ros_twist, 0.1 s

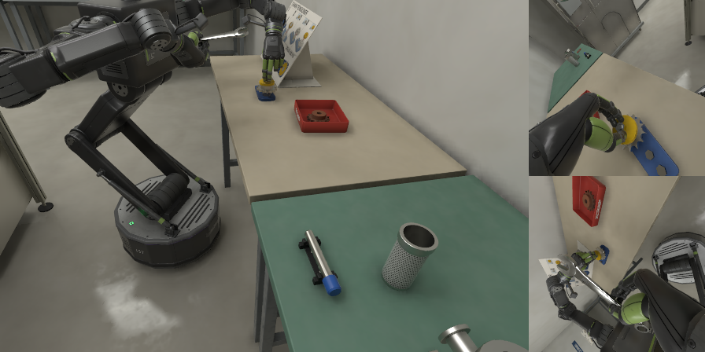R 342 -131 1103, -24 96 15, 27 21 -94, 1, tips 15 38 124, 24 55 126, 6 54 125, -10 43 55, -22 42 50. L 457 133 933, 0 0 -100, -31 95 0, 13, tips 17 -33 124, 24 -61 125, 6 -60 124, -10 -42 56, -22 -42 51. Base. Camera 793 -919 1325, -23 75 -61, 94 33 4

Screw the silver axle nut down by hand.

right_twist: {linear: {x: 0.000, y: 0.000, z: 0.000}, angular: {x: 0.00, y: 0.00, z: 0.00}}
right_gripper: {position: 0.000}
right_thumb: {thumb_x: 0.000, thumb_y: 0.000, thumb_z: 0.000}
right_index: {index_x: 0.000, index_y: 0.000, index_z: 0.000}
right_middle: {middle_x: 0.000, middle_y: 0.000, middle_z: 0.000}
right_ring: {ring_x: 0.000, ring_y: 0.000, ring_z: 0.000}
right_little: {little_x: 0.000, little_y: 0.000, little_z: 0.000}
left_twist: {linear: {x: 0.000, y: 0.000, z: 0.000}, angular: {x: 0.02, y: -0.02, z: -1.87}}
left_gripper: {position: 0.000}
left_thumb: {thumb_x: 0.000, thumb_y: 0.000, thumb_z: 0.000}
left_index: {index_x: 0.000, index_y: 0.000, index_z: 0.000}
left_middle: {middle_x: 0.000, middle_y: 0.000, middle_z: 0.000}
left_ring: {ring_x: 0.000, ring_y: 0.000, ring_z: 0.000}
left_little: {little_x: 0.000, little_y: 0.000, little_z: 0.000}
cmd_vel: {linear: {x: 0.000, y: 0.000}, angular: {z: 0.00}}
